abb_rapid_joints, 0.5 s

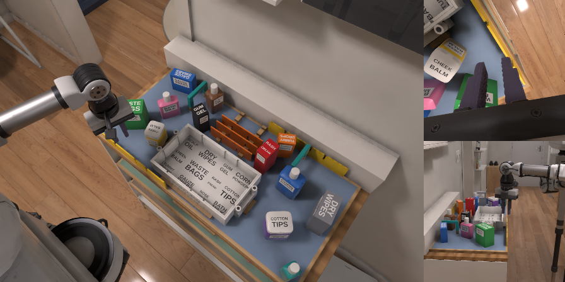R joints -112 106 76 127 69 91 91, 500 257 159, 0 0 -100, -95 32 0, 20. Torso joints 595. Base. Camera 319 -255 908, 38 34 -86, 64 -77 -3
MoveAbsJ [-111.5,106.3,76.3,126.7,69.0,90.8,91.2], vmax, fine, tool0;
g_MoveTo 19.6;
Set_torso [595.3];
Set_base [0.0,0.0,0.0];

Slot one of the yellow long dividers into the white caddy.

MoveAbsJ [-112.1,105.2,84.7,131.9,75.1,83.6,70.4], vmax, fine, tool0;
g_MoveTo 19.5;
Set_base [0.0,-0.1,0.0];
